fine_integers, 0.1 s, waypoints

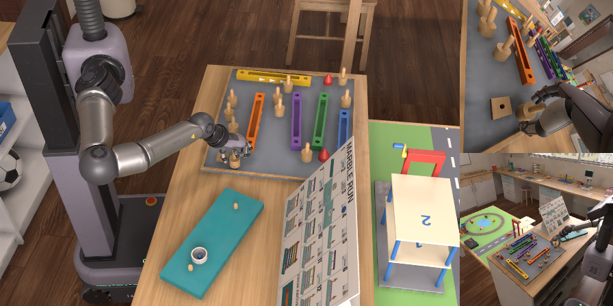R 425 -212 860, 0 0 -100, 92 40 0, 43, tips 13 11 105, 19 67 106, 5 67 105, -9 34 56. Base. Camera 422 -1283 1961, -1 70 -71, 100 -3 -3
42498,-21213,86029,-17238,-26199,-24,4287,1257,1108,10458,1938,6653,10558,509,6657,10528,-856,3404,5565,0,0,0

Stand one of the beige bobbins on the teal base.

42500,-21183,85765,-17236,-26207,-34,4330,1276,1102,10467,1931,6596,10555,513,6672,10531,-856,3347,5550,-21,25,1
